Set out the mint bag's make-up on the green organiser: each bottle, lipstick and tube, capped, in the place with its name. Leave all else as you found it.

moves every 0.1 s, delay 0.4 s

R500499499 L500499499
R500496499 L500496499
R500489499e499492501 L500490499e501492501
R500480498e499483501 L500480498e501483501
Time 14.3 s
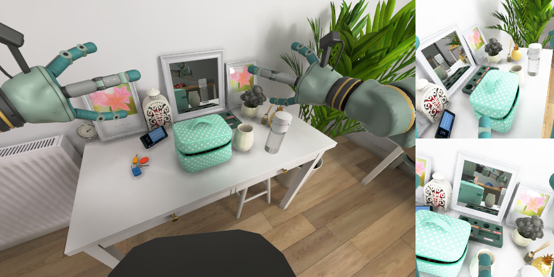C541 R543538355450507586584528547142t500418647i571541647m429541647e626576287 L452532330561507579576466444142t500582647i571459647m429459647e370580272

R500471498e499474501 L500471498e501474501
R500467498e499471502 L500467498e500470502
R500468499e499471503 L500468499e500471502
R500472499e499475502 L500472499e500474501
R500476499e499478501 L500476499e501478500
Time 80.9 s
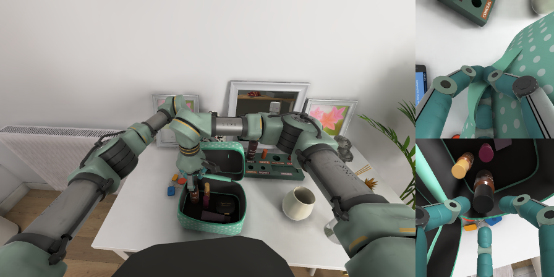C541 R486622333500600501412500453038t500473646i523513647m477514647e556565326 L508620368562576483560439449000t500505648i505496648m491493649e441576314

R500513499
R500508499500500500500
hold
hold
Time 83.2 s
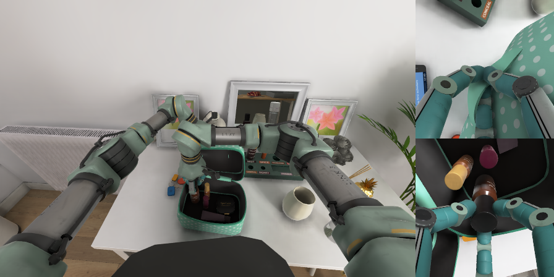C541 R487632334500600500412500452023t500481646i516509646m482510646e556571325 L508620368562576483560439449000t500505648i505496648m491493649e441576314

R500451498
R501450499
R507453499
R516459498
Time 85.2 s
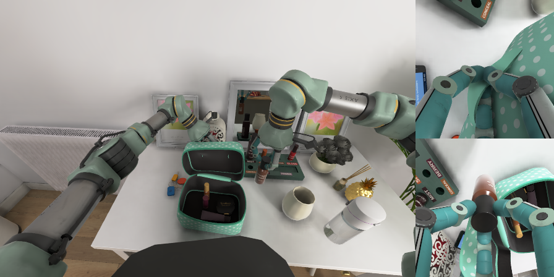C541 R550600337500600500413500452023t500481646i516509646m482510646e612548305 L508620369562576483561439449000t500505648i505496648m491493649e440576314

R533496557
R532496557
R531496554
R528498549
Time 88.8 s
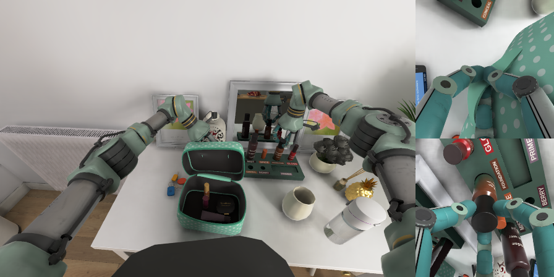C541 R586625385500600500413500450023t500481645i516510646m482510646e597559315 L508620368562576483561439449000t500505648i505496648m491493649e440576314

R499505497
R499504497
R499504498501500499500
R499504498
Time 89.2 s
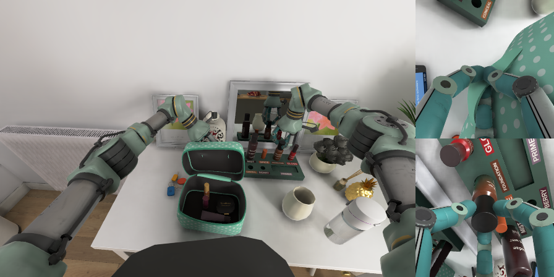C541 R586628385500600500413500450023t500481645i516510646m482510646e596560315 L508620368562576483561439449000t500505648i505496648m491493649e440576314

R499504498t499514494i481490490m523490488
R499498498
R499497498
hold
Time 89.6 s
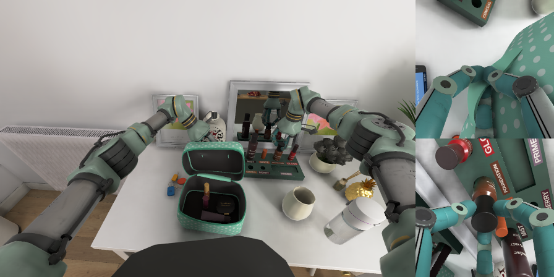C541 R586630385500600500413500450023t500481645i516510646m482510646e596562315 L508620368562576483561439449000t500505648i505496648m491493649e440576314

hold
hold
R499498497
Rt499511495i483492492m518490491
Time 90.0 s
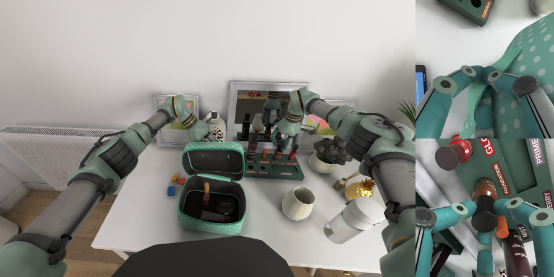C541 R586631386501600501413501450023t500481646i517510646m482511646e596562315 L508620368562576483561439449000t500505648i505496648m491493649e440576314

Rt500504498i493497497m507496497
Rt500499500i501500500m499500500
Rt500498500i502501500m499501500
R499499498t500497500i502502500m498502500
Rt500496500i503502500m497502500
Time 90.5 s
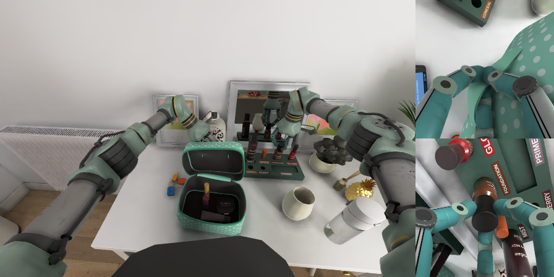C541 R586631385501600501413501450024t500480646i517510647m482511647e596562315 L508620368562576483561439449000t500505648i505496648m491493649e440576314

Rt500494500i506504499m495503499
Ri505503500m496502500
hold
hold
R499497498
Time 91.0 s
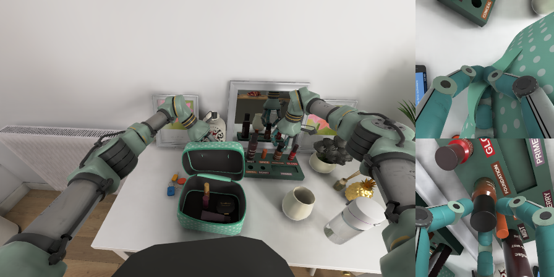C541 R586631385501600501413501450032t500476646i520512647m479513647e596562315 L508620368562576483561439449000t500505648i505496648m491493649e440576314

R499487497t500500501
R498476494t500502501i497498500m503498500
R494467483500501500500t500504501i495497500m504497500
R489466468t500505500m504497500 L499498497
R484476452t500502499i497499499m502498499
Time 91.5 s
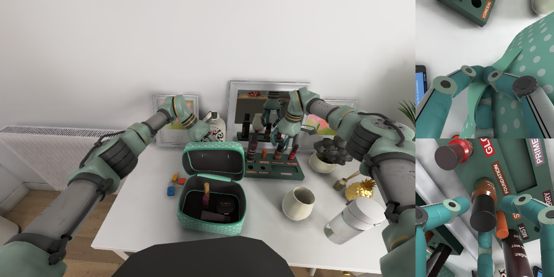C541 R586631385501600501413501450040t500472646i524514647m476514647e596562315 L508620368562576483561439449000t500505648i505496648m491493649e440576314

R481487441500501500500t500508497i491495496m509495496
R479495435499502501500t500503499i497498499m503498499
R478498434499502501500t500508497i491494496m509495496
R477499434499502501500t500511495i486492493m513492493
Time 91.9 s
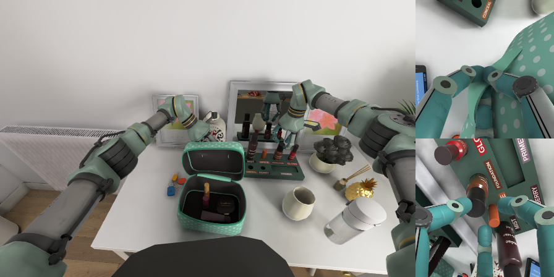C541 R584622381501600501413501451032t500476647i521512647m479512647e603557311 L508620368562576483560439449000t500505648i505496648m491493649e440576314

R475499434499502500500t500497502i504502502m497502502
R470499437499502500500
R463498441499502501500
R454499450499502501500i505503502
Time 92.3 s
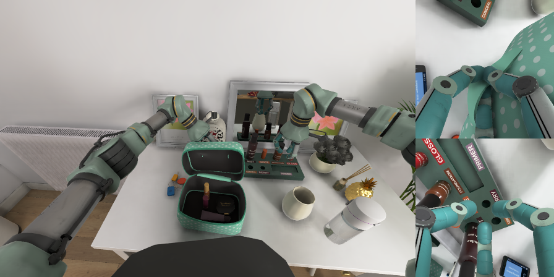C541 R577619360501600501412501452020t500481645i515509645m485509644e617556300 L508620368562576483561439449000t500505648i505496648m491493649e440576314

R446499460
R438499473499502500500
R434499485499502500500
R432498497
